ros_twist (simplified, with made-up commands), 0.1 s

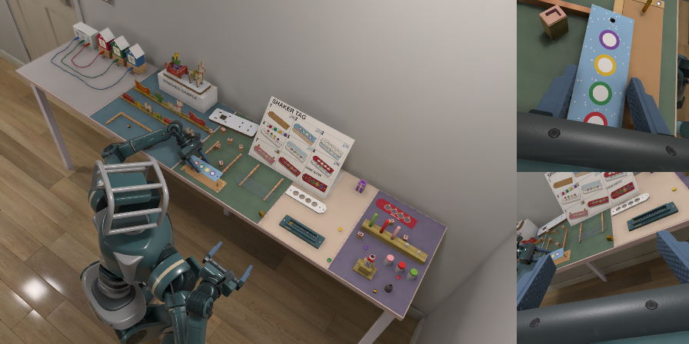R 200 -326 302, 88 37 -29, 29 -92 -27, 110. L 475 235 18, 18 -70 -69, -97 -25 0, 55. Base. Camera -228 -802 1518, 45 44 -77, 76 -64 8

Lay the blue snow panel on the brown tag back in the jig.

right_twist: {linear: {x: 0.000, y: 0.000, z: 0.000}, angular: {x: 0.00, y: 0.00, z: 0.00}}
right_gripper: {position: 0.110}
left_twist: {linear: {x: 0.005, y: -0.003, z: 0.040}, angular: {x: 0.00, y: 0.00, z: 0.00}}
left_gripper: {position: 0.053}
cmd_vel: {linear: {x: 0.000, y: 0.000}, angular: {z: 0.00}}
